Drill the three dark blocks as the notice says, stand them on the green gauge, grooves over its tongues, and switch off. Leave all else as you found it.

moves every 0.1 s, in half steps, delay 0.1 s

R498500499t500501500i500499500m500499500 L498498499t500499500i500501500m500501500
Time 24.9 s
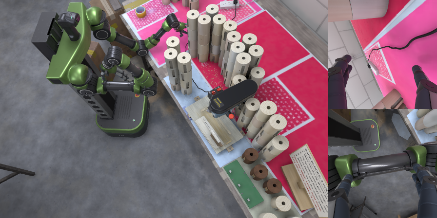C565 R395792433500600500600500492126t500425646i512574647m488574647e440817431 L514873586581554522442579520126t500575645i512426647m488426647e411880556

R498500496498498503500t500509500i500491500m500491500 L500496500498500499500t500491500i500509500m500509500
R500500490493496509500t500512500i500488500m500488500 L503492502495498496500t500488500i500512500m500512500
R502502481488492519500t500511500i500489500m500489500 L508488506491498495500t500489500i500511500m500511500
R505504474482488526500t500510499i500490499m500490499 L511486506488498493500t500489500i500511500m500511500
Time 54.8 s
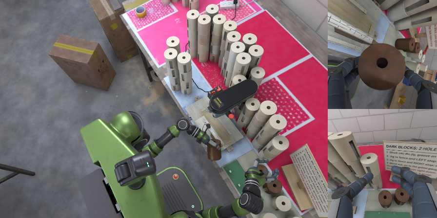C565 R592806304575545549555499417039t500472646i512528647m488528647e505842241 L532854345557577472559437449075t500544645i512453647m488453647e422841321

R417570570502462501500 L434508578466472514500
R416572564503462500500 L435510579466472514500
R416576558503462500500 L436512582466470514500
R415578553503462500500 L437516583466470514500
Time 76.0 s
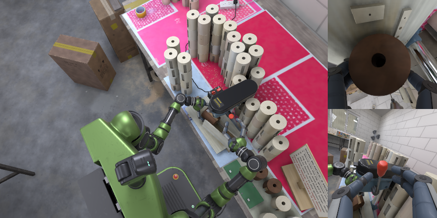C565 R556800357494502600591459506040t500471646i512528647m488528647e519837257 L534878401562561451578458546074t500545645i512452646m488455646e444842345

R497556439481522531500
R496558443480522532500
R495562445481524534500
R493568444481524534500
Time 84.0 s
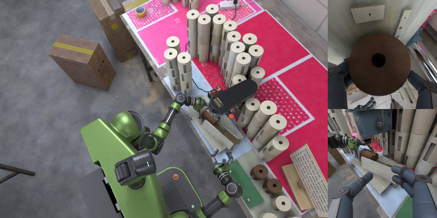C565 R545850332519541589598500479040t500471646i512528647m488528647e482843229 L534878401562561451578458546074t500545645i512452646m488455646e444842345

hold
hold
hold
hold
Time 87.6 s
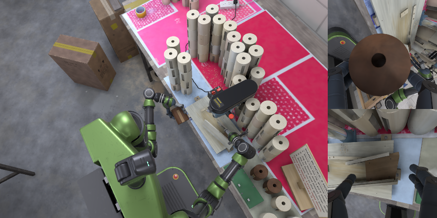C565 R565871358503596528557521421116t500433645i512566646m488566647e516836263 L484860399553572455582442505074t500545645i512452646m488455646e437843338

R512526517478494505500
R505514509
hold
hold
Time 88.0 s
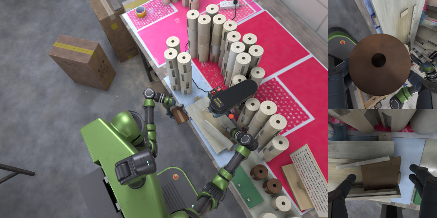C565 R567876361499599516559514420116t500433645i512566646m488566647e522830272 L484860400553572455582442505074t500545645i512452646m488455646e437843338

hold
hold
hold
hold
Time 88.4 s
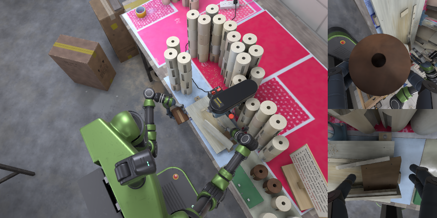C565 R567876361499599516559514420116t500433645i512566646m488566647e522830272 L484860399553572455582442505074t500545645i512452646m488455646e437843338

hold
hold
hold
hold
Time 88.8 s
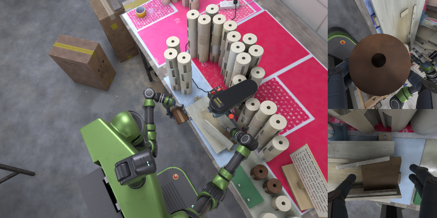C565 R567876361499599516559514420116t500433645i512566646m488566647e522830272 L484860399553572455582442505074t500545645i512452646m488455646e437843338

hold
hold
hold
hold
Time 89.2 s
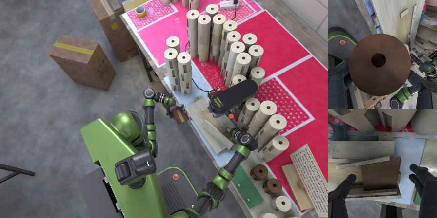C565 R567876361499599516559514420116t500433645i512566646m488566647e522830272 L484860399553572455582442505074t500545645i512452646m488455646e437843338

hold
hold
hold
hold
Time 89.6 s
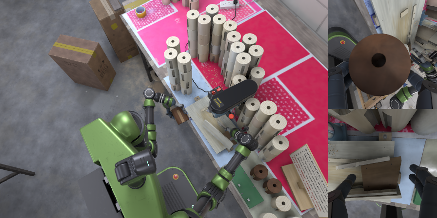C565 R567876361499599516559514420116t500433645i512566646m488566647e522830272 L484860399553572455582442505074t500545645i512452646m488455646e437843338

hold
hold
hold
hold
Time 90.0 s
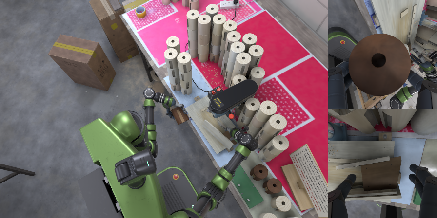C565 R567876361499599516559514420116t500433645i512566646m488566647e522830272 L484860399553572455582442505074t500545645i512452646m488455646e437843338

hold
hold
hold
hold
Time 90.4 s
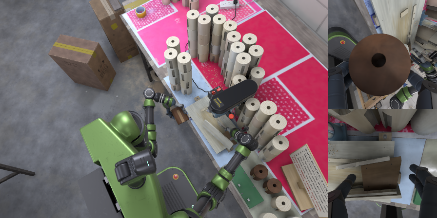C565 R567876361499599516559514420116t500433645i512566646m488566647e522830272 L484860399553572455582442505074t500545645i512452646m488455646e437843338

hold
hold
hold
hold
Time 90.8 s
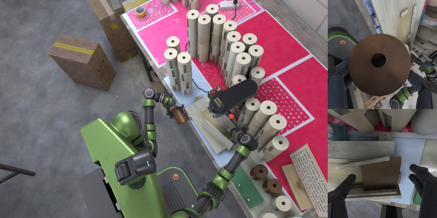C565 R567876361499599516559514420116t500433645i512566646m488566647e522830272 L484860399553572455582442505074t500545645i512452646m488455646e437843338

hold
hold
hold
hold
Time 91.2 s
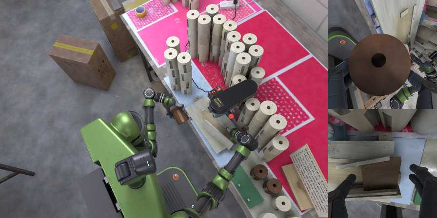C565 R567876361499599516559514420116t500433645i512566646m488566647e522830272 L484860399553572455582442505074t500545645i512452646m488455646e437843338

hold
hold
hold
hold
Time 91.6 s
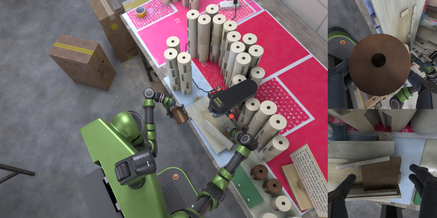C565 R567876361499599516559514420116t500433645i512566646m488566647e522830272 L484860399553572455582442505074t500545645i512452646m488455646e437843338

hold
hold
hold
hold
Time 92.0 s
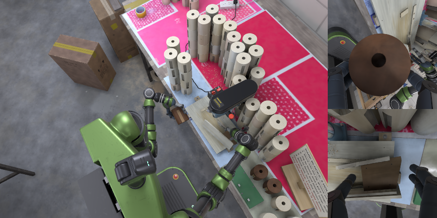C565 R567876361499599516559514420116t500433645i512566646m488566647e522830272 L484860399553572455582442505074t500545645i512452646m488455646e437843338

hold
hold
hold
hold
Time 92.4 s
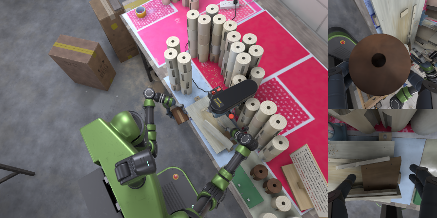C565 R567876361499599516559514420116t500433645i512566646m488566647e522830272 L484860399553572455582442505074t500545645i512452646m488455646e437843338

hold
hold
hold
hold
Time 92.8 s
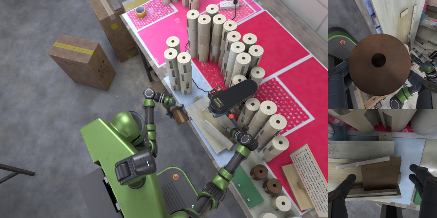C565 R567876361499599516559514420116t500433645i512566646m488566647e522830272 L484860399553572455582442505074t500545645i512452646m488455646e437843338

hold
R497502500494498501500t500498500i500502500m500502500
R495508503488496503500
R492512507481496505500
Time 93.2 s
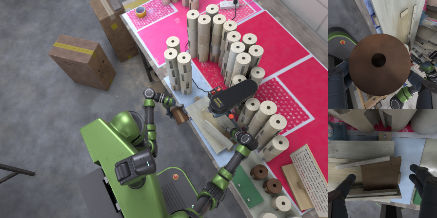C565 R567876361499599514559512420118t500432645i512567646m488567646e522830272 L484860399553572455582442505074t500545645i512452646m488455646e437843338

R489518507478496505500
R488522506478494505500
R489526504481494505500
R492528501483496505500
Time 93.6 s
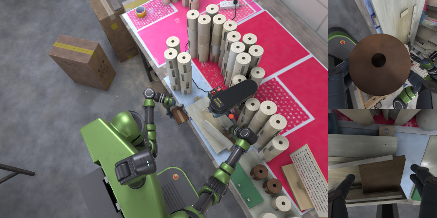C565 R565880363495600501561504421120t500431645i512568646m488568646e525826279 L484860400553572455582442505074t500545645i512452646m488455646e437843338

R492526497486498504500
R495518496
hold
R498500499
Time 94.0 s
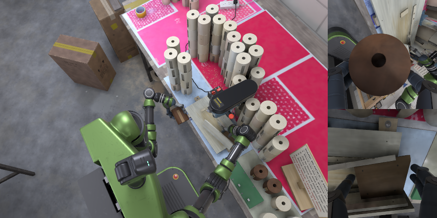C565 R564884362492600494562500422120t500431645i512568646m488568646e527822283 L484860399553572455582442505074t500545645i512452646m488455646e437843338

Rt500504500i500495500m500495500
Rt500505500i500494500
Rt500505500m500495500
Rt500505500i500495500m500495500
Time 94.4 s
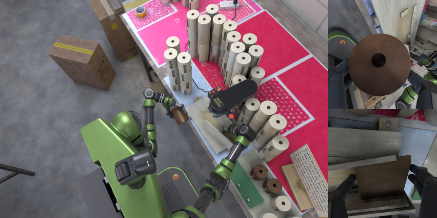C565 R564884363493600494562500422112t500435646i512563647m488563647e527822283 L484860399553572455582442505074t500545645i512452646m488455646e437843338

Rt500505500i500495500m500495500
Rt500505500i500495500m500495500
Rt500499500i500499500m500495500
Rt500499500m500495500
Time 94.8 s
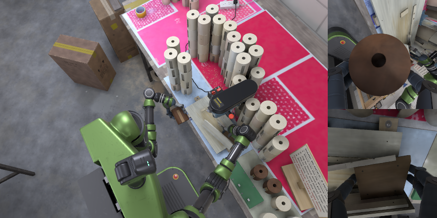C565 R564884363493600494562500422103t500439645i512560646m488558646e527822283 L484860399553572455582442505074t500545645i512452646m488455646e437843338

Rm500495500
Rm500495500
Rm500495500
Rt500501500i500498500m500499500
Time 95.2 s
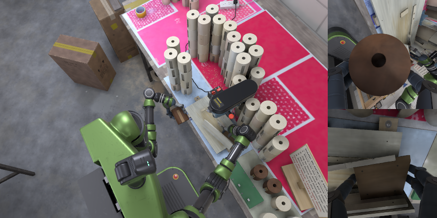C565 R564884363493600494562500422102t500437645i512560646m488553646e527822283 L484860399553572455582442505074t500545645i512452646m488455646e437843338

Rt500514502i500489502m500491501
Rt500527501i500479501m500481500
Rt500536499i500473501m500474499
Ri500473500m500474498
